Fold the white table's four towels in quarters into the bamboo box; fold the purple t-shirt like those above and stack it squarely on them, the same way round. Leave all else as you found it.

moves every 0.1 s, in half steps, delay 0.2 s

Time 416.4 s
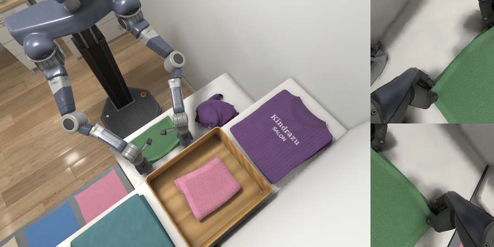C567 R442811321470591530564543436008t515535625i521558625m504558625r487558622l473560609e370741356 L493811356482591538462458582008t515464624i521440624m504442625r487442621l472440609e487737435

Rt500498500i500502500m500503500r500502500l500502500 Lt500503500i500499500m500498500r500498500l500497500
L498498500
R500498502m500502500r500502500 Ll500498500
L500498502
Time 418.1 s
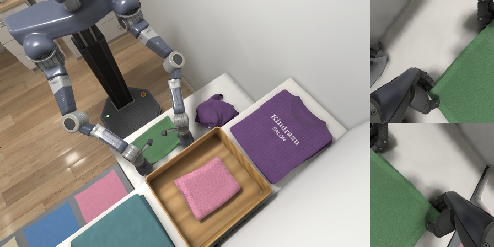C567 R442811320470591530564542436030t514524624i521569625m504570625r487570622l473572610e372740356 L494811355483591538462458582031t515476624i521430625m504430625r487429621l473427609e486736434

R500498498t501495500i500508500m500509500r500505500l500505500 L500496498t500505500i500495500m500495500r500495500l500496500
R500498498t501496500i500507500m500507500r500504500l500505500 L500496498l500496500
R500496498t500495500i500509500m500508500r500505500l500505500 Lt500505500i500495500m500495500r500495500l500495500
Rt500496500 L500496500
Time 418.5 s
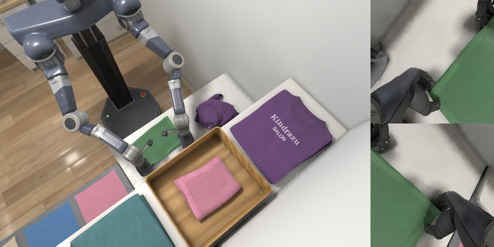C567 R443810319470591530564542436044t515519624i521577625m504578625r487576622l473577610e373739356 L494810354482591538462458582042t515481624i521425625m504425625r487424621l473422609e486735433

L500498500
R500500502
Ri501502501m500501501 L500498502
Ri501501501m500500501
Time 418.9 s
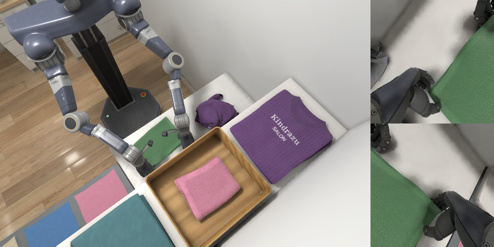C567 R443810319470591530564542436053t515515624i521583625m504583625r487580622l473581610e373739356 L495810354482591538462458582050t515485624i521421625m504421625r487420621l472418609e486735432

Ri500500501m500499501
R500498498 L500496502
R503498495i500499500m500498500 L500494500
R506496493 L500492498
